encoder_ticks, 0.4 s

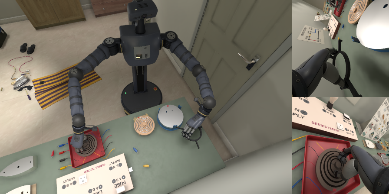R joints 87 51 -99 57 -108 53 -142, 684 -484 844, -9 -1 -100, 91 -40 -8, 41, tips 15 17 124, 24 72 126, 7 72 125, -10 41 64, -22 40 58. L joints 73 30 -52 56 83 -65 -73, 747 223 933, 46 10 -88, -21 98 0, 96, tips 13 11 122, 21 -115 118, 4 -113 121, -13 -109 121, -28 -108 100. Torso joints 617. Base. Camera 1011 -133 1861, -52 10 -85, 17 98 1
3036,2626,924,2702,825,2655,434,41,15,17,124,24,72,126,7,72,125,-10,41,64,-22,40,58,2878,2392,1461,2683,2990,1306,1217,96,13,11,122,21,-115,118,4,-113,121,-13,-109,121,-28,-108,100,617,0,0,2048

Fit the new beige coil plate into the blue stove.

3092,2704,920,2915,686,2658,578,37,15,20,124,24,73,125,7,72,125,-10,40,66,-21,39,59,2879,2393,1461,2683,2991,1306,1218,95,11,-8,125,20,-107,121,5,-102,123,-12,-105,122,-28,-109,99,617,0,0,2048
